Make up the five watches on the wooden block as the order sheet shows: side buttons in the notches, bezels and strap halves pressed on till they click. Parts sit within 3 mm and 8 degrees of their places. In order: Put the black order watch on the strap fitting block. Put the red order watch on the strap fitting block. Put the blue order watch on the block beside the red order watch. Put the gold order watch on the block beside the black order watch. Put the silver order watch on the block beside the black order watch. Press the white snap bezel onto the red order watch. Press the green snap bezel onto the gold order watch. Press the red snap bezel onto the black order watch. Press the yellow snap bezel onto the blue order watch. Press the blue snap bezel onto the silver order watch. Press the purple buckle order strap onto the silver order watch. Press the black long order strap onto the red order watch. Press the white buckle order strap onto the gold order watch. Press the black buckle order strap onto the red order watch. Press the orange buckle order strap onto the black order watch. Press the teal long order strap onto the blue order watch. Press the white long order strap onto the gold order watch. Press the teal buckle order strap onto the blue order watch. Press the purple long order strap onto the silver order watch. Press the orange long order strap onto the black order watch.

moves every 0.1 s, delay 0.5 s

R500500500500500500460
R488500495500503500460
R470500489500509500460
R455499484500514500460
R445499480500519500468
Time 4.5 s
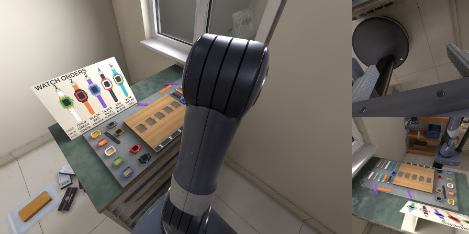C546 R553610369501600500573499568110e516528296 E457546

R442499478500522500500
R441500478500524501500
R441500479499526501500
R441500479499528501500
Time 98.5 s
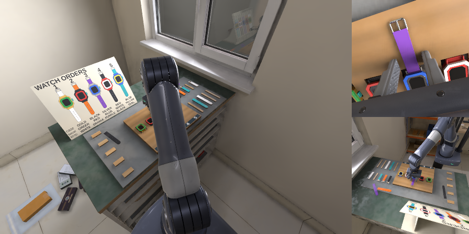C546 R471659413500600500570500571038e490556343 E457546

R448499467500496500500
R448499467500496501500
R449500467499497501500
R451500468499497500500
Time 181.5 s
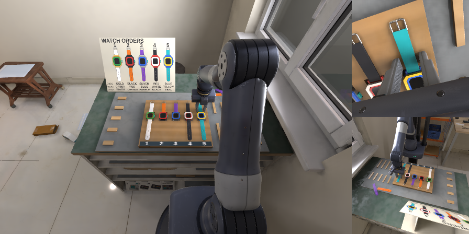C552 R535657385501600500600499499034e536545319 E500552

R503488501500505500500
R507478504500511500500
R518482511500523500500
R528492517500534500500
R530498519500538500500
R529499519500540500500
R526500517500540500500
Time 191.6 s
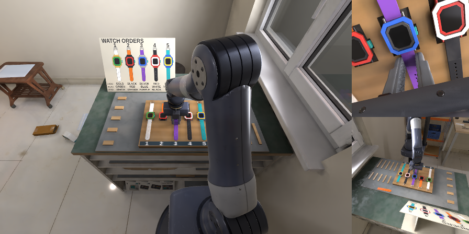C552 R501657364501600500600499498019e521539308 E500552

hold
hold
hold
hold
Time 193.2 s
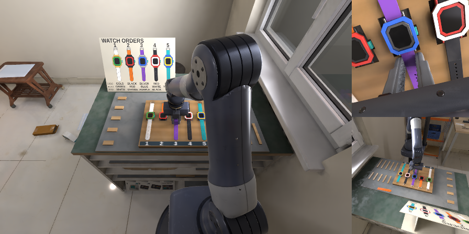C552 R502657365501600500600499498019e522539308 E500552

hold
hold
hold
hold
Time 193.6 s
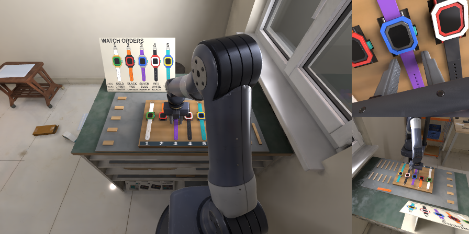C552 R502657365501600500600499498038e522539308 E500552

R503488502500502500500
R508478507500506500500
R523481519500513500500
R537492531500521500500
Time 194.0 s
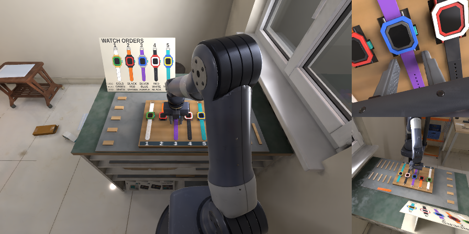C552 R502657365501600500600499498038e522539308 E500552

R545498539500527500500
R547500541500531500500
R548500541500534500500
R547500540501535500500
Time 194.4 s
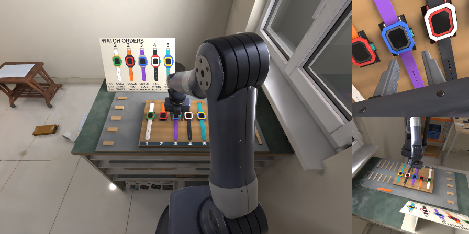C552 R504651367501600500600499491038e523537306 E500552

R548500541501536499500
R547499540500535499500
R547499541500534500500
R545500539501532500500
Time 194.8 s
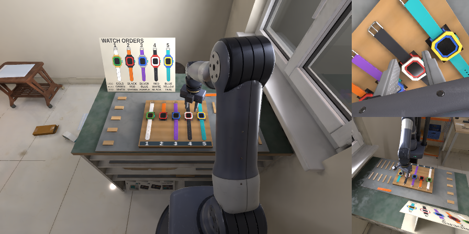C552 R524650384500600499587500451038e531542314 E500552

R543500537501528499500
R538500532501522499500
R529504525501516500500
R520508516501511500500
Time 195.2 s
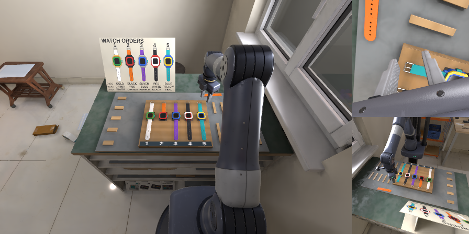C552 R545650401500600499550499413038e540551325 E500552

R510506508500506499500
R503502502
hold
R500499499
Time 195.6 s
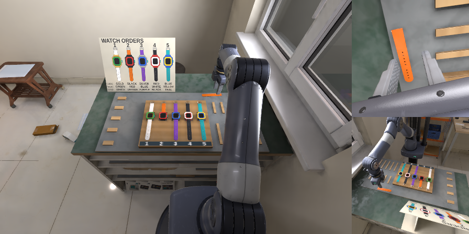C552 R562650417500600500513500401038e549565336 E500552

R500501499501500500496
R500511498
R501520497
R501521497
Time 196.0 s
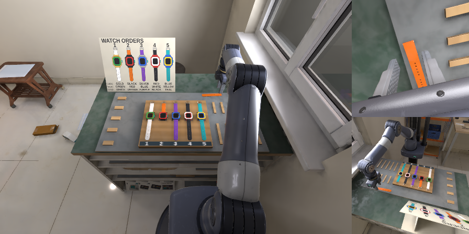C552 R566653420500600499505499400038e552572339 E500552

R501515499
R500507499
hold
hold
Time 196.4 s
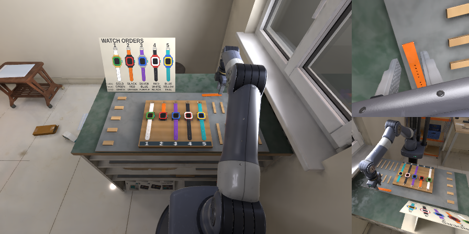C552 R566656420500600500505500400034e552572339 E500552

hold
hold
R499499499
hold
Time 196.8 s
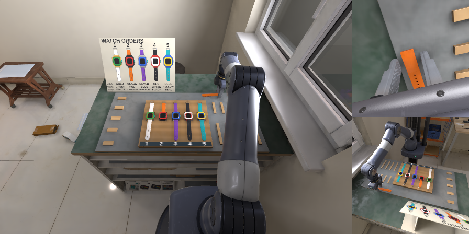C552 R566662419500600500505500400034e552574341 E500552

hold
hold
R500500499500500500477
hold
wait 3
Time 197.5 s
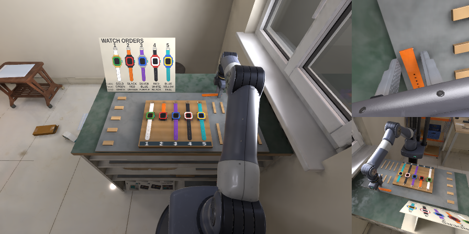C552 R566662419500600500505500400034e552574340 E500552

hold
hold
hold
R500489499
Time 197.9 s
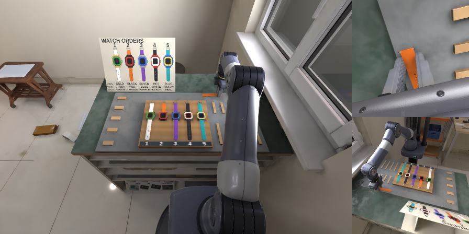C552 R566662419500600500505500400019e552574341 E500552

R500479499
R501473500
R500473499
R500463499500499500500
R496456496500496500500
R480464484500490500500
R462476470500483500500
R452488462500478500500
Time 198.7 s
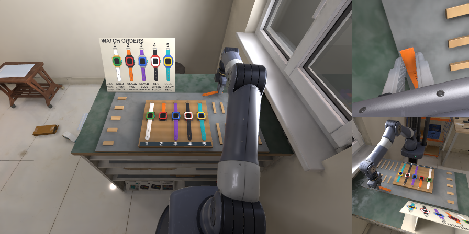C552 R566655419500600500505500400019e552572339 E500552

R451496460500475500500
R451499460499473501500
R450499459499471501500
R451500461500471500500
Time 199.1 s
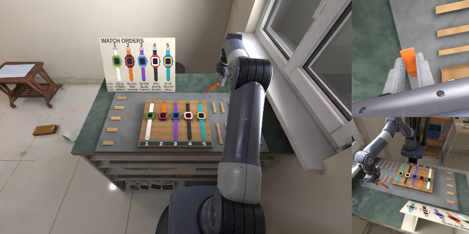C552 R562639417500600500512500401019e549563334 E500552

R451499460500470500500
R451499460499470501500
R450499459499470501500
R451499461499471501500
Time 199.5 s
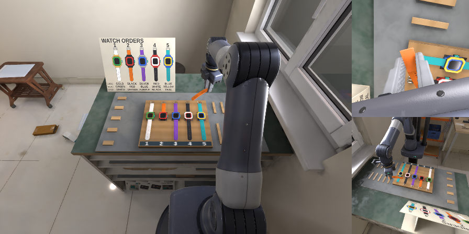C552 R541636400501600501548500412019e539547321 E500552

R451499461500473501500
R451499461500475501500
R455500464499479500500
R464507471499483500500
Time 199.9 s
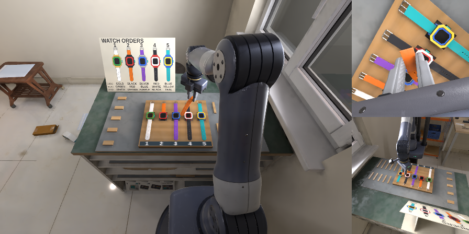C552 R519636383500600501582500442019e531538309 E500552

R475515480500488501500
R487521492500494501500
R496523503
R501522510
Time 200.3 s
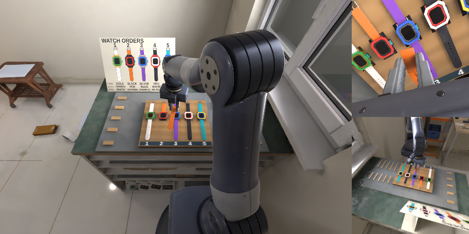C552 R497636367500600501598500480019e523534299 E500552

R502521513
R502518512
R501513509
R501507504
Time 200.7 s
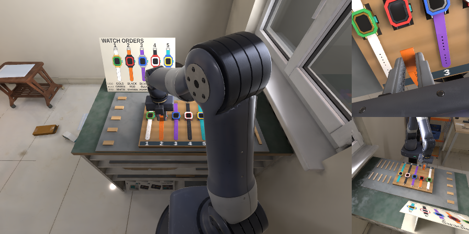C552 R485642358500600500600500499019e518534298 E500552

R501502501
hold
hold
hold
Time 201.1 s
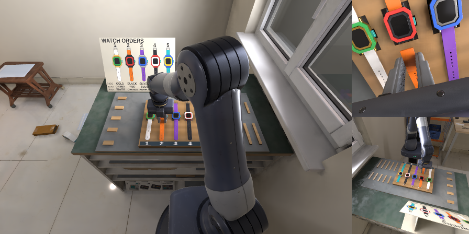C552 R485651363500600500600500499019e515539305 E500552

hold
R502499500
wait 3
R500503499
R500507499
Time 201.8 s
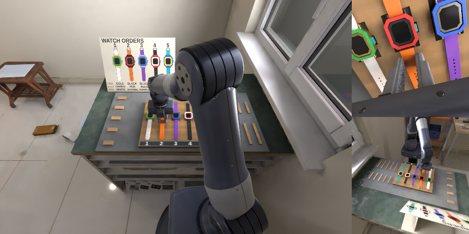C552 R485653364500600500600500499019e515540307 E500552

R500509499
R501509499
hold
hold
R501499499
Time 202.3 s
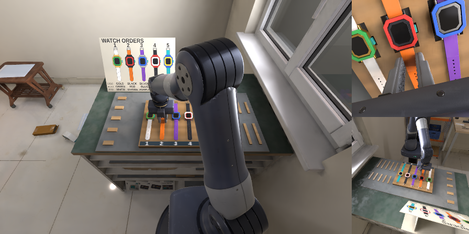C552 R485654365500600500600500499019e515540307 E500552

R501496500500500500500
R501495500
hold
hold
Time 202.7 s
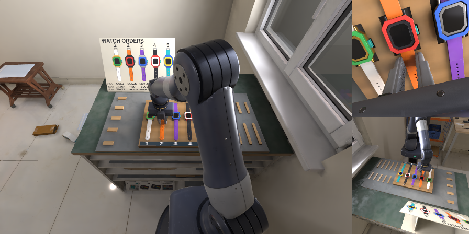C552 R485657365500600500600500499019e514541308 E500552

hold
hold
hold
R501501499
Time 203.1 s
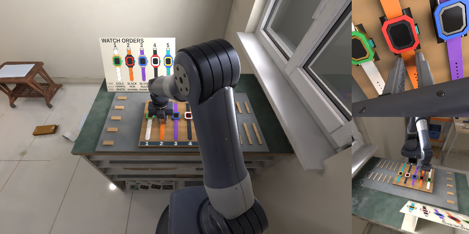C552 R485656365500600500600500499019e514541308 E500552

R501502499
R500502499
hold
R501499500
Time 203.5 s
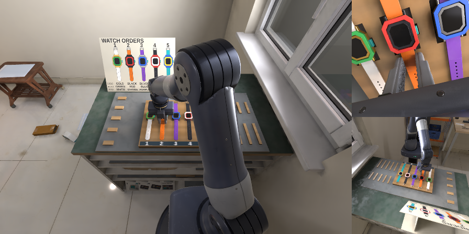C552 R485656365500600500600500499019e514541308 E500552

hold
hold
R501499499500500500519
hold
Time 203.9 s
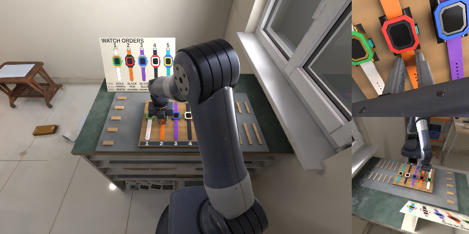C552 R485657364500600500600500499019e514541308 E500552

hold
hold
hold
hold
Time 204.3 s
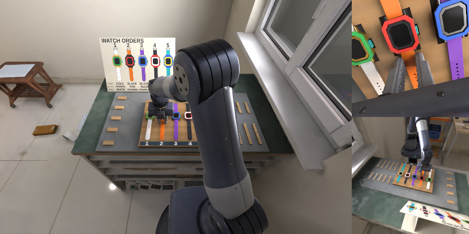C552 R485657365500600500600500499019e514541308 E500552

R501489499500500500540
R501476499500500500540
R500461499500500500538
R500451496
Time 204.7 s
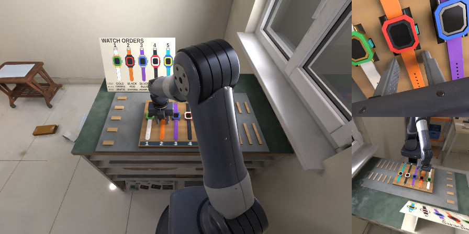C552 R485657365500600500600500499038e514541308 E500552

R501444487
R501446475
R501461459
R501480448
R501493450
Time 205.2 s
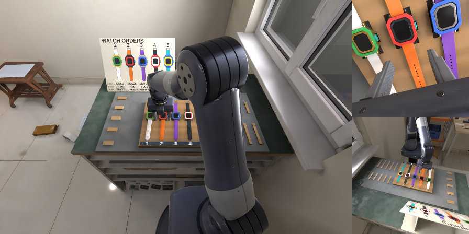C552 R485647364500600500600500499059e516538304 E500552

R501498459
R501500477
hold
hold
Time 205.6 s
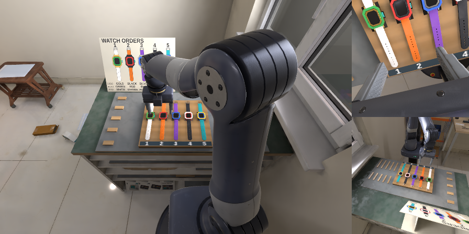C552 R485626354500600500600500499080e522529288 E500552

hold
R501500500
hold
hold
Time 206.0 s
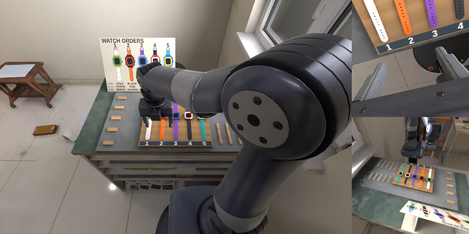C552 R484624337500600501600500499080e528526276 E500552

R501500500
hold
hold
hold
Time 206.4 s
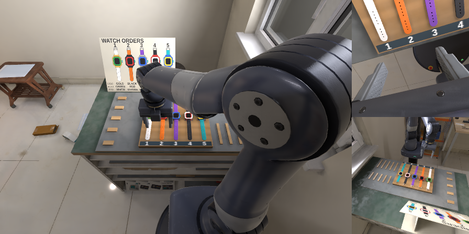C552 R484624337500600500600500499080e528526276 E500552

hold
hold
hold
hold
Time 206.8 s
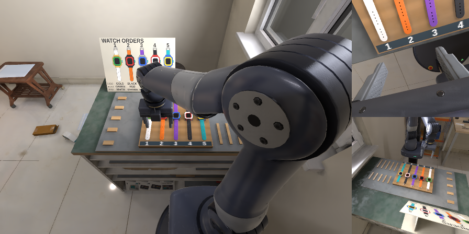C552 R484624337500600500600500499080e527526276 E500552

hold
hold
hold
hold
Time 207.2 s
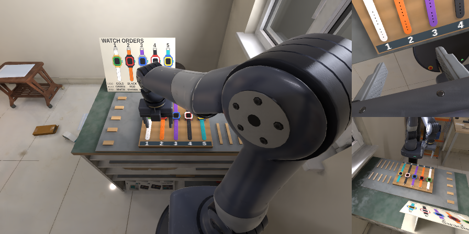C552 R484624337500600500600500499080e527526276 E500552

done
